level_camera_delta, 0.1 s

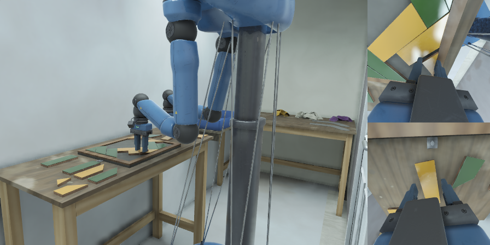R -89 354 1593, 0 100 0, -92 0 38, 62. L -193 351 1204, -1 100 0, 85 0 -52, 33. Base. Camera 388, 0 18 98, 100 -2 0

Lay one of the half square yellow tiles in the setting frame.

R501501501501499500500 L500501501500500500490 B500500500
